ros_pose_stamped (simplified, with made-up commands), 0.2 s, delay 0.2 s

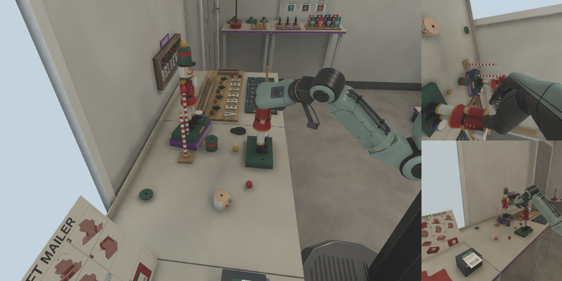R 496 -156 277, 10 -75 -65, 99 9 5, 15, tips 20 32 149, 21 81 150, 8 52 89, -13 48 80. Base. Camera 500 655 739, 19 -77 -61, -98 -21 -3
pose: {position: {x: 0.4962, y: -0.1564, z: 0.2769}, orientation: {x: 0.619, y: 0.664, z: -0.265, w: 0.323}}
gripper: {position: 0.0152}
thumb: {thumb_x: 0.0196, thumb_y: 0.0321, thumb_z: 0.1486}
index: {index_x: 0.0207, index_y: 0.0807, index_z: 0.1501}
middle: {middle_x: 0.0079, middle_y: 0.0522, middle_z: 0.0894}
ring: {ring_x: -0.0133, ring_y: 0.0482, ring_z: 0.0796}
base: {forward: 0.0000, left: 0.0000, turn_left: 0.000}

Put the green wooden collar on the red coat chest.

pose: {position: {x: 0.5102, y: -0.1451, z: 0.2778}, orientation: {x: 0.629, y: 0.676, z: -0.245, w: 0.296}}
gripper: {position: 0.0247}
thumb: {thumb_x: 0.0195, thumb_y: 0.0244, thumb_z: 0.1486}
index: {index_x: 0.0196, index_y: 0.0875, index_z: 0.1501}
middle: {middle_x: 0.0079, middle_y: 0.0523, middle_z: 0.0898}
ring: {ring_x: -0.0133, ring_y: 0.0483, ring_z: 0.0791}
